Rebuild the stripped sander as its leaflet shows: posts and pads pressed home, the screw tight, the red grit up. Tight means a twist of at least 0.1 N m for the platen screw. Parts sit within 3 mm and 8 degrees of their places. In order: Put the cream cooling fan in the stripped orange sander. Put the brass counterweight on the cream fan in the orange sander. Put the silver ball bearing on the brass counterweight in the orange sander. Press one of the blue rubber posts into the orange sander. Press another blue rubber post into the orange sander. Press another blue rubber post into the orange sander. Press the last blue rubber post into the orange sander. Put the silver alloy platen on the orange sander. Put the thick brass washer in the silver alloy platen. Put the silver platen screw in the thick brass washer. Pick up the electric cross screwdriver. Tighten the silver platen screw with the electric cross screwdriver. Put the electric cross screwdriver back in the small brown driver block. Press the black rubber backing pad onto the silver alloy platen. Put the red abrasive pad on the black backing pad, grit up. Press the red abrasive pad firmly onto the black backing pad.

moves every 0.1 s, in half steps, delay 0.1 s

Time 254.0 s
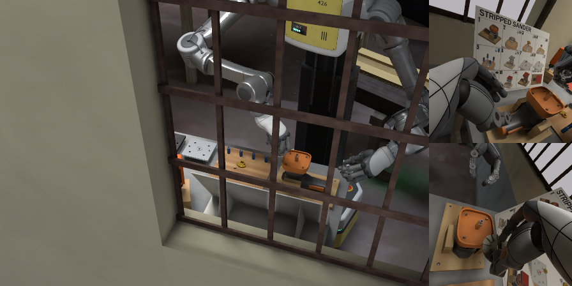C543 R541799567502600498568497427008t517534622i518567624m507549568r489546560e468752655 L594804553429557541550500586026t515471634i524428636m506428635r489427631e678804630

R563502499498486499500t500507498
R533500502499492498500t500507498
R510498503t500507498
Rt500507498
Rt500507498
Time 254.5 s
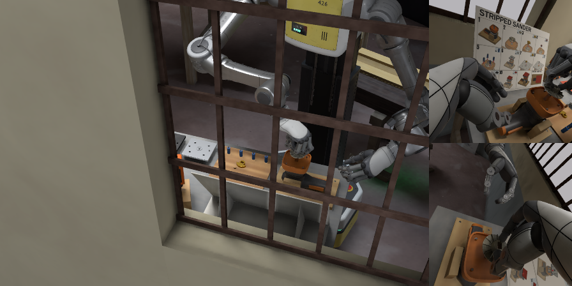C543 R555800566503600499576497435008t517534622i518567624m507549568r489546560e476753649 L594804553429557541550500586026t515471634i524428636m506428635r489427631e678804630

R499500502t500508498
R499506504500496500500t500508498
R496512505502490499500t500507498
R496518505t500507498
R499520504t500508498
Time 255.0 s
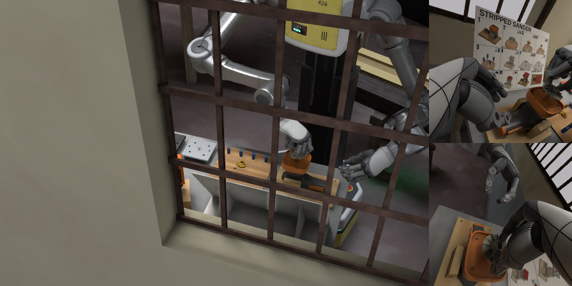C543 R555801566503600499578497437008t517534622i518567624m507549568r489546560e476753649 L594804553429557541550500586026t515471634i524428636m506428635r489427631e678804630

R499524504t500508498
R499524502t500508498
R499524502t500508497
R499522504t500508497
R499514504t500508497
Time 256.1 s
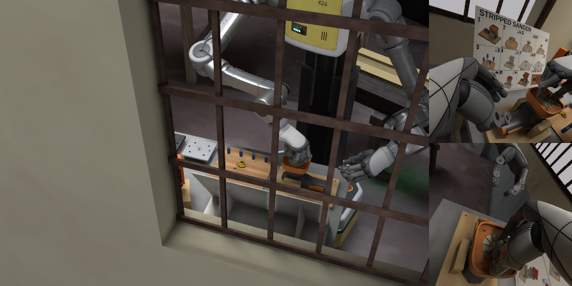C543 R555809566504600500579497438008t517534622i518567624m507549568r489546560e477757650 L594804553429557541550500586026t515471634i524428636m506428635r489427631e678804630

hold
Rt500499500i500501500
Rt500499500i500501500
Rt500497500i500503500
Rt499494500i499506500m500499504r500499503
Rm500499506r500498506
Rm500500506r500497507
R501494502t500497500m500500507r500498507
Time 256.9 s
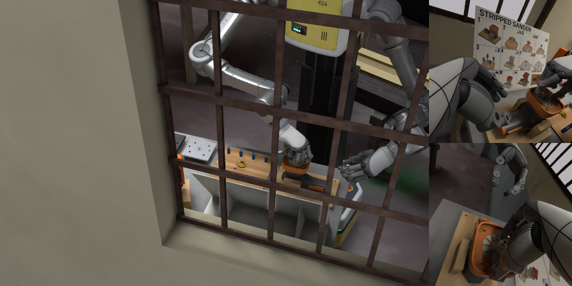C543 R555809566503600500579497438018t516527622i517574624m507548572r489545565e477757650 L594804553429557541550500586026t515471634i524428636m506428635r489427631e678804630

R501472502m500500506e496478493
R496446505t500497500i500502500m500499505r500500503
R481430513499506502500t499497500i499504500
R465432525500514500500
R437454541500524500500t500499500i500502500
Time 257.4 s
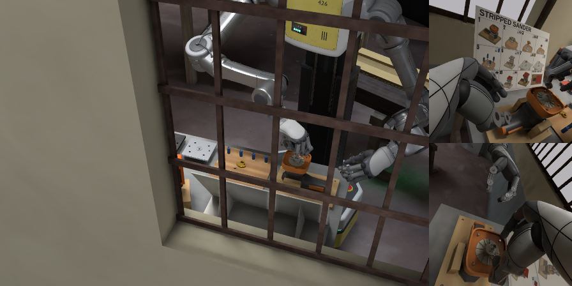C543 R552799568503600499577498436023t515523622i517577624m507547580r489543571e474751649 L594804553429557541550500586026t515471634i524428636m506428635r489427631e678804630

R414482555500530500500
R404498560500534500500
R404500560502536501500
R406502561502538501500
R409506558502538501500
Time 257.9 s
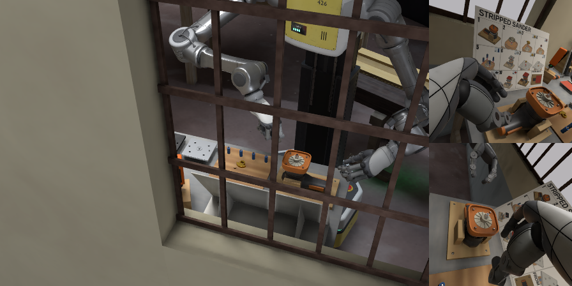C543 R530794581503600498555497417024t515523622i517578624m507547580r489543571e459753667 L593804553429557541550500586026t515471634i524428636m506428635r489427631e678804630

R417514552501538502500
R427520547501538502500
R443528537499540502500
R458536529500540500500
R473544521502540501500
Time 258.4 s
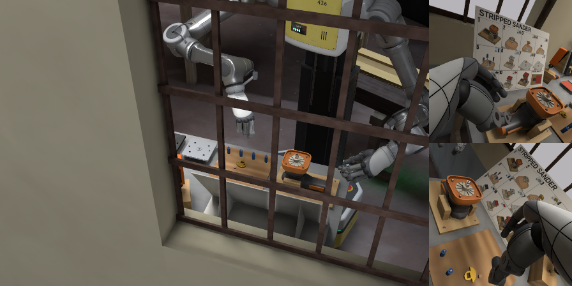C543 R511799591501600497524497403024t515523622i517578624m507547580r489543571e451759687 L593804553429557541550500586026t515471634i524428636m506428635r489427631e678804630

R483550514501538502500
R494558506499538502500
R499562504499538502500e537560501
R501564502501540502500e541558496
R501562502501540502500e545558495
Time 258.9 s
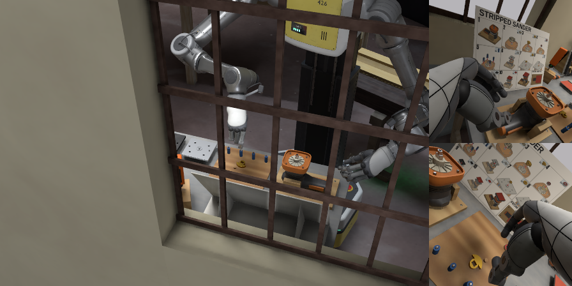C543 R508811593501600497493498400024t515523622i517578624m507547580r489543571e457773692 L594804553429557541550500586026t515471634i524428636m506428635r489427631e678804630

R503560503499538502500e547556498
R503558503499536502500
R501548502499530502500
R501536502499522502500
R501520502
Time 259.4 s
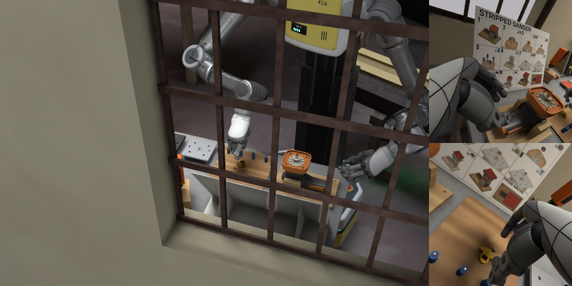C543 R508827594499600498460498409024t515523622i517578624m507547580r489543571e468786691 L594804553429557541550500586026t515471634i524428636m506428635r489427631e678804630

hold
hold
hold
R499518502500502500500
R499536502
R499544502500502500500
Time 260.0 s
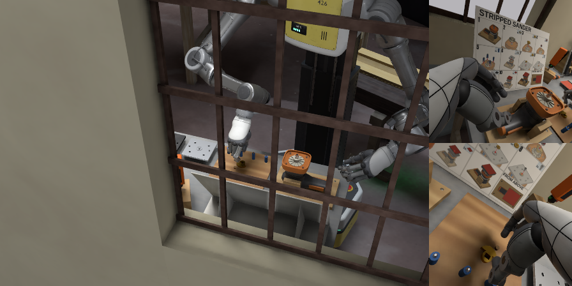C543 R508830594499600498457497410024t515523622i517578624m507547580r489543571e471789692 L594804553429557541550500586026t515471634i524428636m506428635r489427631e678804630

R501540502498502499500
R501534502e508510502
R499524502
R499512502
R499504502500500500500
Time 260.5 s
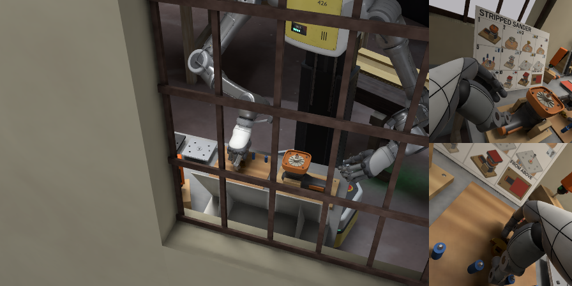C543 R508840593499600498455497411024t515523622i517578624m507547580r489543571e473792693 L594804553429557541550500586026t515471634i524428636m506428635r489427631e678804630

hold
Rt500502500i500498500
Rt501505500i501495500
hold
Rt501504500i501495500
Rt501504500i500495500
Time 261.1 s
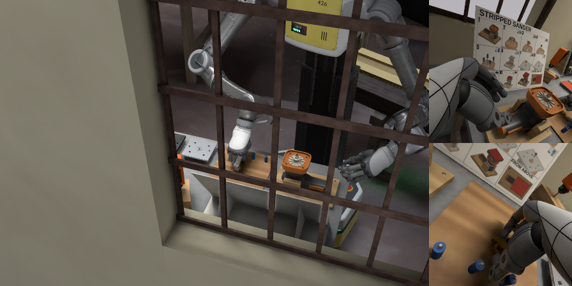C543 R508840593499600498455497411018t516527622i518574624m507547580r489543571e473792693 L594804553429557541550500586026t515471634i524428636m506428635r489427631e678804630

R501500504t500501500i500499500
Rt500503500i500497499m500500499r500500499
Rt500506498i501494497m500500496r500500497
R499494504t500507498i501492497
R499486502t500508499i501492498m500500497r500500497
R499472502t500507499m500500497r500500497
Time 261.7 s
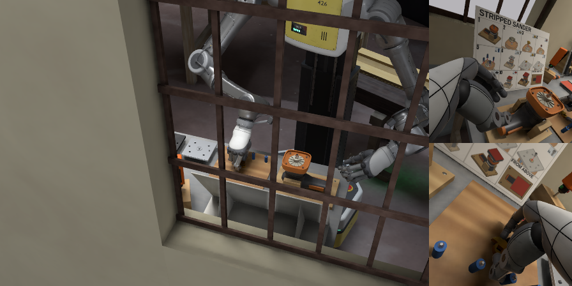C543 R508840594499600498455498411016t516528622i518573623m507547577r489543568e473792693 L594804553429557541550500586026t515471634i524428636m506428635r489427631e678804630

R499456502t500507499m500500497r500500497
R499430502500496500500t500507498m500500497r500501497
R499410502500494500500t500507498m500500497r500501497e473464479
R499398502500492500500e468456474
R502392499500492500500t500507498m500500497r500501497e470454468
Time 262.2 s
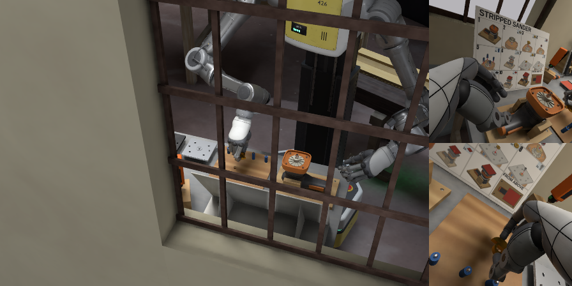C543 R508829593499600497457497410016t516528622i518572624m507547573r489544564e470788691 L594804553429557541550500586026t515471634i524428636m506428635r489427631e678804630

R517392491500490500500t500507498m500501497e481454452
R535400481502490501500t500507498r500501498
R559420466502490501500t500507498m500501498r500502499
R577444455500490500500t500507498m500501499
R587470447500490500500t500507499
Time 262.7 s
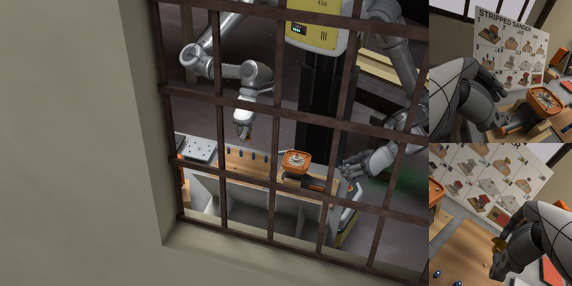C543 R515802589499600497465497406016t516528622i518572624m507548568r489546561e467778678 L593804553429557541550500586026t515471634i524428636m506428635r489427631e678804630

R592490445500492500500t500507499e559490418
R592500445500494500500t500507499e563490423
R592502445498494499500t500507498e568492429
R590502446498494499500t500507498e570492436
R586504451498494499500t500507498e568490443
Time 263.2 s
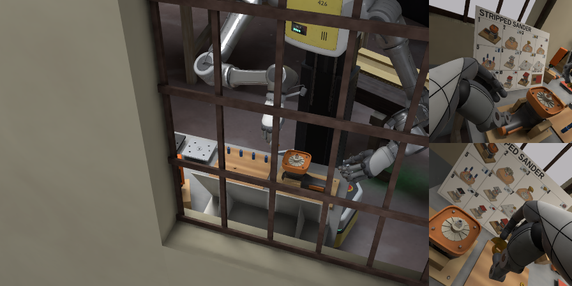C543 R536799576499600498471498404016t516528622i518572624m507549568r489547560e483775658 L594804553429557541550500586026t515471634i524428636m506428635r489427631e678804630

R569502460498496499500t499507498e555490456
R551502472498496499500t499507498
R526500485t499507498
Rt499507499
R499498504t499507499
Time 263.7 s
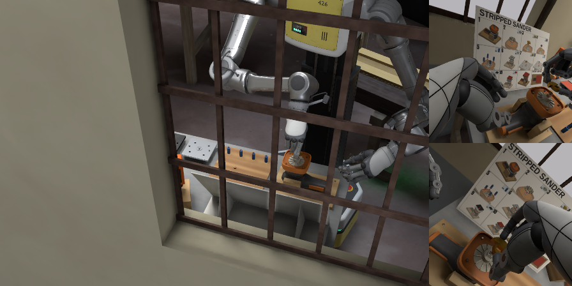C543 R555800565499600498475498403016t516528622i518572624m507549568r489547560e496773647 L594804553429557541550500586026t515471634i524428636m506428635r489427631e678804630

Rt499507499
R499500504t499507498
R499508504498498501500t499507498
R500518506497494503500t499507498
R500522508t499507498
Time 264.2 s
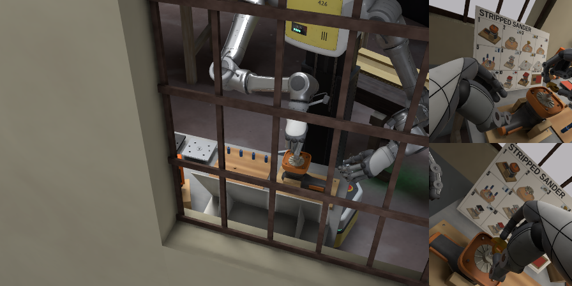C543 R555800565499600497475497403016t516528622i518572624m507549568r489547560e496773648 L594804553429557541550500586026t515471634i524428636m506428635r489427631e678804630

R498522506t499507498
R499520504t499507498
R499518502t499507498
R499512502t499507499
Rt499507499
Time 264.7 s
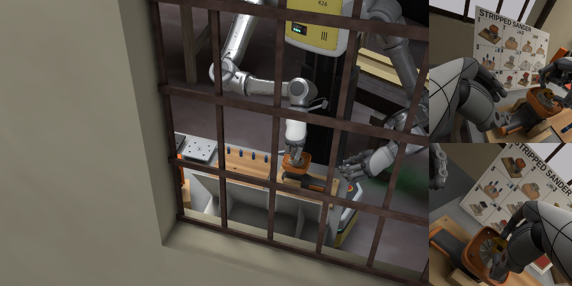C543 R554807566497600496478496403016t516528622i518572624m507549568r489547560e496776650 L594804553429557541550500586026t515471634i524428636m506428635r489427631e678804630

Rt499507499
Rt499507498
Rt499505499i501494498
Rt500502500i501498500
Rt500499500i500501500
hold
Rt500499500
Rt500499500i500501500
Rt499497500i499503500
Rt499495500i499505500
Rt499497500m500499502r500499502
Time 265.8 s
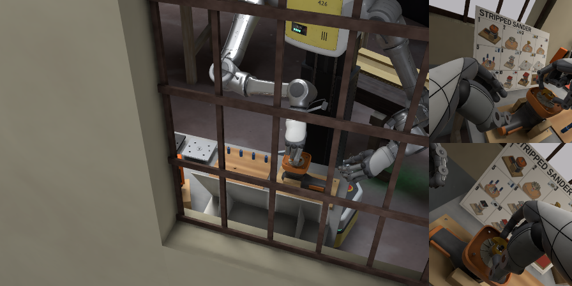C543 R554807566497600496478496403020t516526622i517575624m507549568r489547560e496776650 L594804553429557541550500586026t515471634i524428636m506428635r489427631e678804630

Rm500499506r500498505
R501494504m500499506r500499506
R501470504m500500507r500499506
R495446503500498500500t500502500i500498500m500499508r500498507e490474484
R469438505500490500500t500501500r500498505e464466495
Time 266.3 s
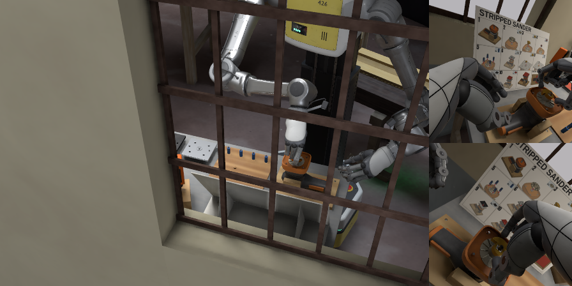C543 R554805566497600496478496403025t515523622i517579624m507547574r489545567e496776650 L594804553429557541550500586026t515471634i524428636m506428635r489427631e678804630

R438446510500480500500t500504500i501496499m500500502r500499501e435466515
R408466514501472498500t500501500i500498500m500500501r500500501e412472542
R392486517501466498500i500499500
R386498517501462498500t500503499i500496499m500500499r500500499
R386502517500462500500t500501500i500499500m500501500r501500500
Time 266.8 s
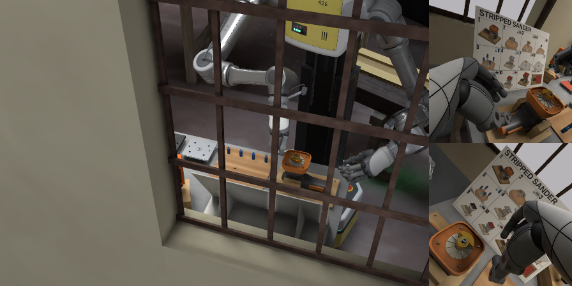C543 R541795567498600496493496400020t516525622i517576623m507547580r489543571e478768656 L594804553429557541550500586026t515471634i524428636m506428635r489427631e678804630

R393506515500462500500t500502500i500498500r500500499
R400512513501462498500t500500501i500501501m500500501r500500501
R409520512501460498500
R419528513501460498500i500501500
R430538510501462498500
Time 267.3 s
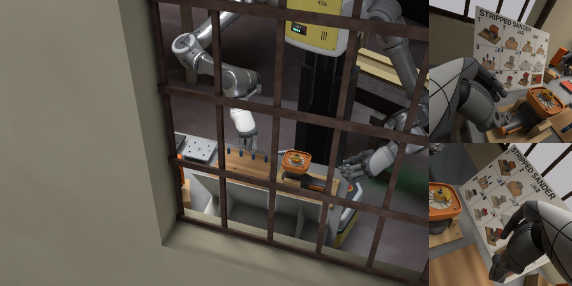C543 R511798570500600496531496405018t516527622i517574624m507547580r489543571e459760672 L594804553429557541550500586026t515471634i524428636m506428635r489427631e678804630

R441546509501462498500
R451554508501462498500
R458560506500462500500
R465564506500462500500
R467564506502460501500
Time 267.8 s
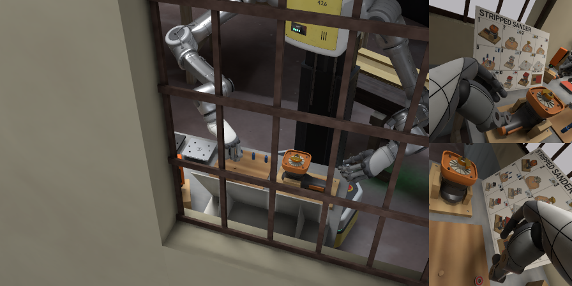C543 R497810572502600497561497421018t516527623i517575624m507547580r489543571e455756676 L594804553429557541550500586026t515471634i524428636m506428635r489427631e678804630

R467562506502462501500
R467558505500464500500
R474546504500470500500
R482532505500478500500
R490516505500488500500
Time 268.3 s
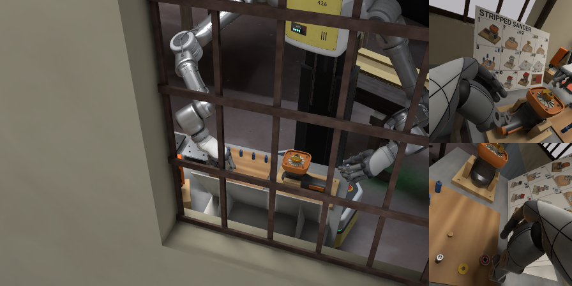C543 R489825572503600498582497443018t516527623i517575624m507547580r489543571e460759670 L593804553429557541550500586026t515471634i524428636m506428635r489427631e678804630

R497506503
hold
hold
R499518502499500502500
R499536502
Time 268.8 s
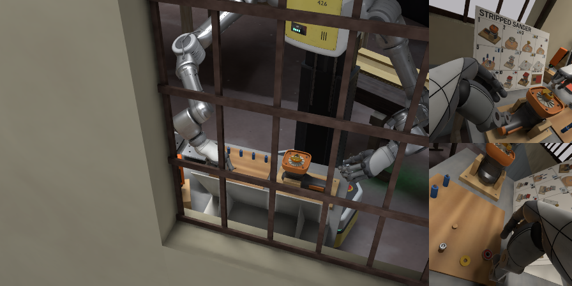C543 R488829572503600499586496449018t516527623i517575624m507547580r489543571e461760668 L594804553429557541550500586026t515471634i524428636m506428635r489427631e678804630

R501544504501500502500
R501538504
R501532504499500502500
R501524502
R499512502
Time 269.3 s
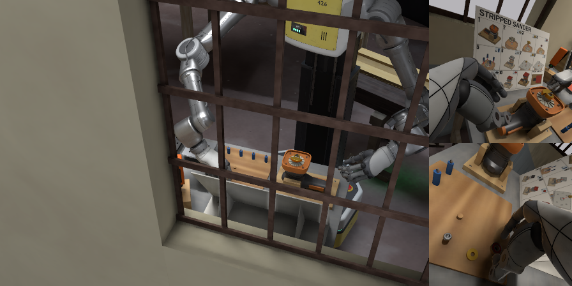C543 R487838572502600499586498449018t516527623i517575624m507547580r489543571e465764667 L594804553429557541550500586026t515471634i524428636m506428635r489427631e678804630

R499504504
hold
Rt500502500i500498500
Rt501505500i501495500
hold
Rt501505500i501495500
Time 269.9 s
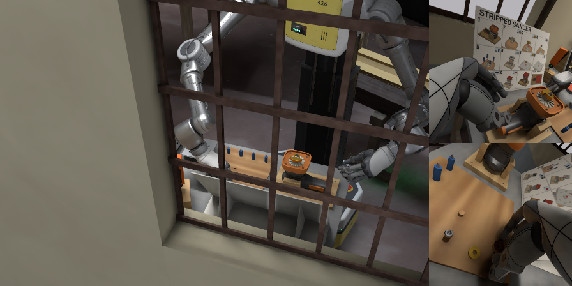C543 R487840572502600499586498449017t516528622i517574624m507547580r489543571e466765667 L594804553429557541550500586026t515471634i524428636m506428635r489427631e678804630

Rt501505500i500495500
Rt501505500
Rt500501500i500498500
Rt500502499i500498499m500500499r500500499
R499496504t500504498i501496498m500500496r500500497
R499488504e495490496
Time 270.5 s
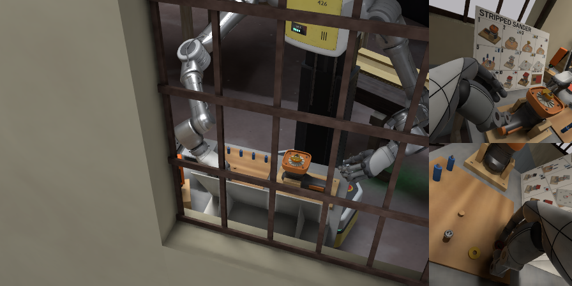C543 R488840572502600499586498449008t517534622i518568623m507547580r489543571e466765667 L594804553429557541550500586026t515471634i524428636m506428635r489427631e678804630

R503472503500502500500t500504499i501495499m500500496r500500497e487482500
R508454502500506500500t500504499i500496499m500500497r500500497
R521432500500516500500m500500497r500500497
R534414500500526500500t500503500i500498500m500500497r500500497
R544402499498534499500t500498502i500501502m500500506r500500505
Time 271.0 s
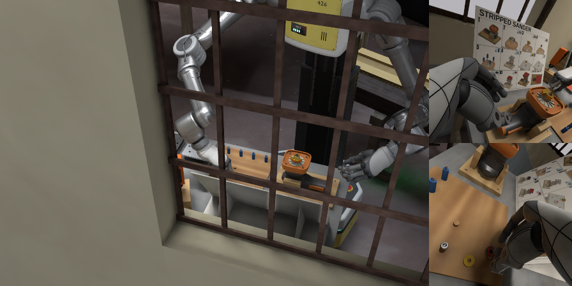C543 R489832572501600499583498445002t518538621i519564622m507547574r489544566e461761669 L594804553429557541550500586026t515471634i524428636m506428635r489427631e678804630

R549398498498536499500t500501502i500498502
R556400496498538499500t500503501i500497501
R566410495501538498500t501505500i501495500
R579426495501538498500t501506500i501495500
R590440494500538500500t501505500i501495500
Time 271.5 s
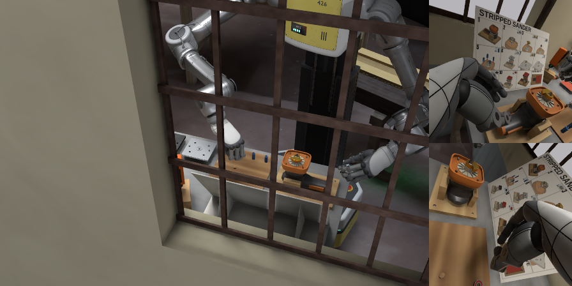C543 R503807571501600498561498421000t518541622i519561624m507547580r489544571e455753673 L594804553429557541550500586026t515471634i524428636m506428635r489427631e678804630

R600460493500538500500t500501499i500498499
R612478490500538500500t500505498i500495497m500500498r500500498
R616494492500536500500t501506498i501494497m500500496r500500497
R616502492500532500500r500500497
R613504493500530500500i501495498m500500497r500500497
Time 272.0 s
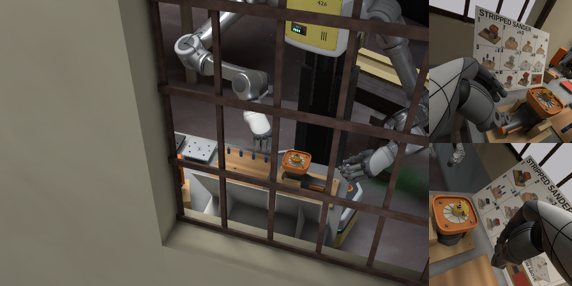C543 R529798569500600499532499405000t519545622i520557623m507547578r489544569e466760663 L594804553429557541550500586026t515471634i524428636m506428635r489427631e678804630

R607506493499530502500m500500497r500500497
R588504494499524502500m500500497r500500497
R564504497500518500500m500500497r500500497
R534502500498510499500m500500497r500501497
Rm500500497
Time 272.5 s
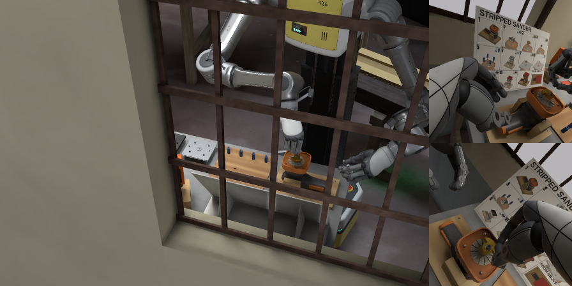C543 R553799567500600499509499400000t519545622i520557624m507547573r489544565e485767650 L594804553429557541550500586026t515471634i524428636m506428635r489427631e678804630

Rm500501498r500501498
R499498504m500501498r500501499
R495498503500498500500m500501499
R474498504500494500500t500499499i500501499m500500502r500500502
R445498508500490500500t498489500i498510500m500499506r500499506
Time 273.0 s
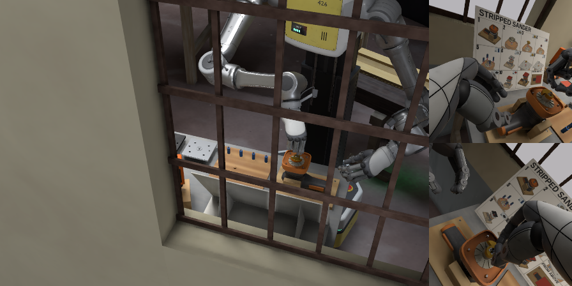C543 R554799567500600498508498400000t519545622i520557624m507548570r489545562e486768650 L593804553429557541550500586026t515471634i524428636m506428635r489427631e678804630

R417498512500484500500t497482500i498517500m499499509r500498509e435480541
R397498514500482500500e424472550
R388498516500480500500m500500505
R388498516501480498500m500500502
R389498514501478498500
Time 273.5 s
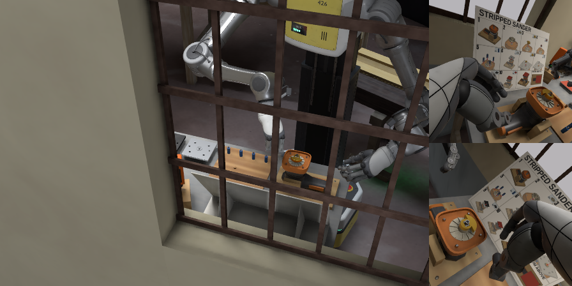C543 R533800569499600498521498402017t516528622i518574624m507547579r489543571e470763661 L593804553429557541550500586026t515471634i524428636m506428635r489427631e678804630

R387498513500478500500
R387500513500478500500
R389504514500476500500
R397518514501472498500
R408530514501466498500
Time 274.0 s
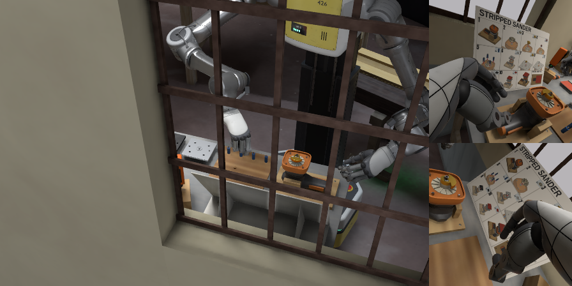C543 R505800571500600498541498409018t516527622i518574624m507547580r489543571e455754674 L594804553429557541550500586026t515471634i524428636m506428635r489427631e678804630

R430544510500464500500
R452552506498462499500
R475562505500462500500
R491566503500462500500
R499568502500462500500
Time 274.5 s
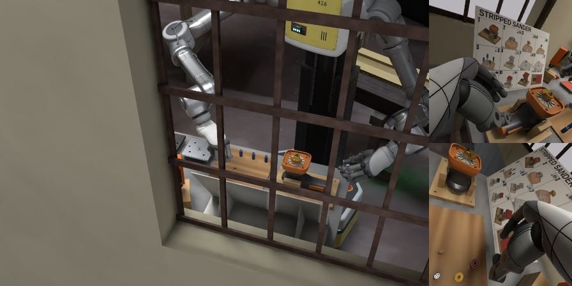C543 R489811573502600498565498424018t516527622i518574624m507547580r489543571e453752676 L593804553429557541550500586026t515471634i524428636m506428635r489427631e678804630

R501564502500464500500
R501552504499472502500
R501538504499480502500
R499520504500488500500
hold
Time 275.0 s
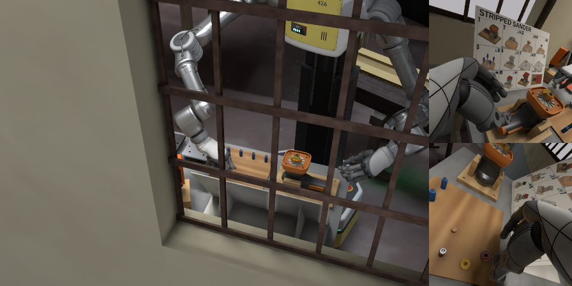C543 R488828573502600499585498448018t516527622i518574624m507547580r489543571e460758669 L594804553429557541550500586026t515471634i524428636m506428635r489427631e678804630

hold
hold
R499516502499500502500
R499536502
R501544504e517518491
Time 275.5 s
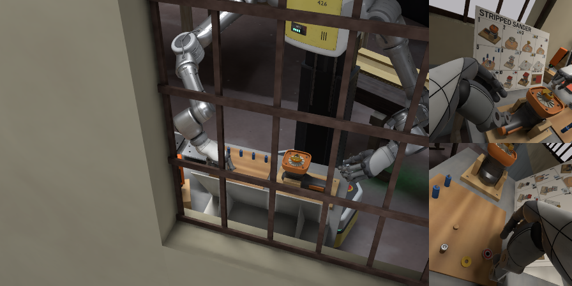C543 R488830573502600499586498450018t516527622i518574624m507547580r489543571e461759668 L594804553429557541550500586026t515471634i524428636m506428635r489427631e678804630

R501540502e517514493
R501532502
R501524504
R499512504
hold
